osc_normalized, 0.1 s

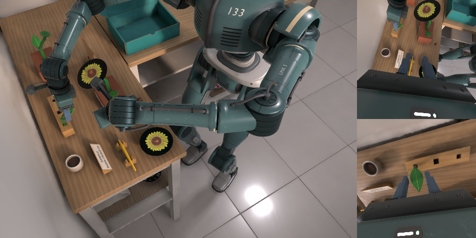R 576 -280 895, 15 -4 -99, -27 -96 0, 43. L 514 -45 1067, -18 -63 -76, -96 27 0, 30. Base. Camera 747 438 1755, -41 -39 -82, -69 72 0

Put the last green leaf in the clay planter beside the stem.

[-0.001, -0.002, -0.007, 0.002, 0.003, 0.000, 0.28, 0.000, 0.000, 0.000, 0.000, 0.000, 0.000, 0.45, 0.000, 0.000, 0.000]
